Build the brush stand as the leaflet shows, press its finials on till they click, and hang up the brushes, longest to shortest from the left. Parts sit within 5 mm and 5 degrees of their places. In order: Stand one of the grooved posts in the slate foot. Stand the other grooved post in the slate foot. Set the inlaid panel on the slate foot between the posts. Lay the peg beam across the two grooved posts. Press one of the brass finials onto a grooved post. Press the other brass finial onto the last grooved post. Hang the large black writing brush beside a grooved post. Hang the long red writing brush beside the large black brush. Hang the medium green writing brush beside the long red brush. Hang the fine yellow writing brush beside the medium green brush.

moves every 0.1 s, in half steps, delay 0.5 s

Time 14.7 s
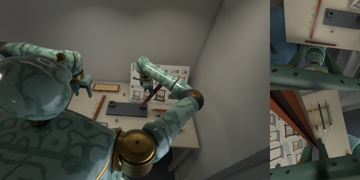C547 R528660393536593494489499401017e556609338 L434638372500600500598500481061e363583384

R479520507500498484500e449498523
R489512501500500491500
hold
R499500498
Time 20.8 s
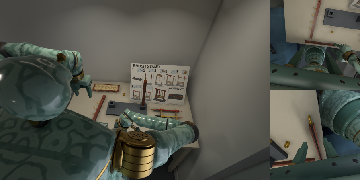C547 R474708349467594503490500400045e557641319 L434638372500600500598500481061e363583384

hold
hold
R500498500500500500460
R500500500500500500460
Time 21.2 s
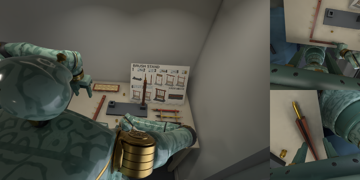C547 R474718349466594503490500401045e555645317 L434638372500600500598500481061e363583384

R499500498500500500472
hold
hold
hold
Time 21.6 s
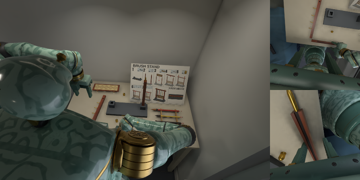C547 R474719349467594503490500401043e554645317 L434638372500600500598500481061e363583384

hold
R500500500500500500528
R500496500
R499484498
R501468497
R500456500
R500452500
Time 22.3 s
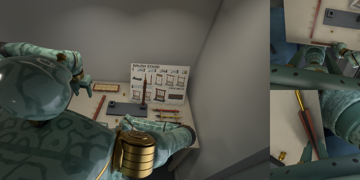C547 R474719349467594503490500401018e554645317 L434638372500600500598500481061e363583384

R499460498
R500470500
R500484500
hold
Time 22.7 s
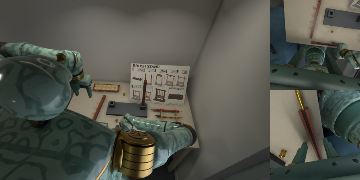C547 R474716349467594503490500401046e555644318 L434638372500600500598500481061e363583384

hold
R511494499501500506500
R523490497501500515500
R536488494502500524500
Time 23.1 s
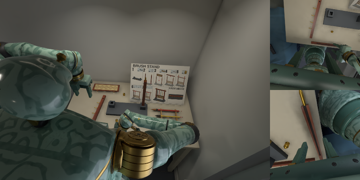C547 R474707349467594503490500401046e557641318 L434638372500600500598500481061e363583384

R544486492504498532500e546460434
R545488494503498535500
R541492496503500535500
R535498497504500532500
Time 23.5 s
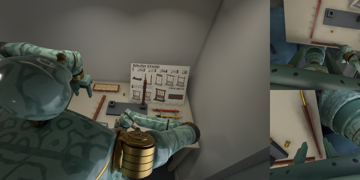C547 R475706349465594503490500401046e558640317 L434638372500600500598500481061e363583384

R526504497504500528500
R515510499502502521500
R507512501502502517500
hold
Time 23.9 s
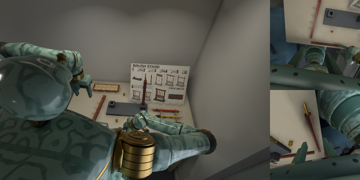C547 R483703347446584504491499400046e567633304 L434638372500600500598500481061e363583384

R499502498
hold
hold
R501518497
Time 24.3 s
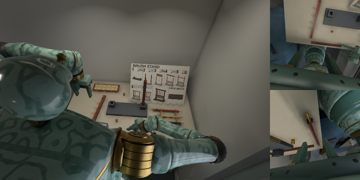C547 R489704347430571506491500400046e570630297 L434638372500600500598500481061e363583384

R501536497
R502548499
R500548500
R500538500499500498500
R500522500
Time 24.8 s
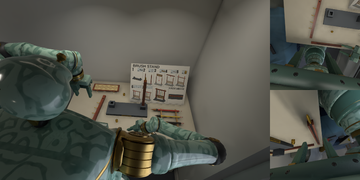C547 R489705347427568507490500400046e570631296 L434638372500600500598500481061e363583384

R499510498
hold
hold
hold
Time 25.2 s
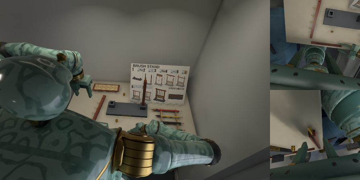C547 R489715347427568507491500400046e567636297 L434638372500600500598500481061e363583384

hold
R502500499500500500460
R502500499500500500460
R500500500500500500469
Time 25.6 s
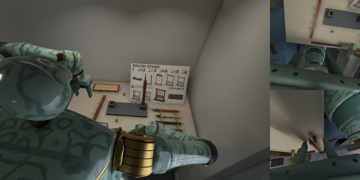C547 R489718347428569506491499400046e566638298 L434638372500600500598500481061e363583384

hold
hold
hold
R499480498
R500460500
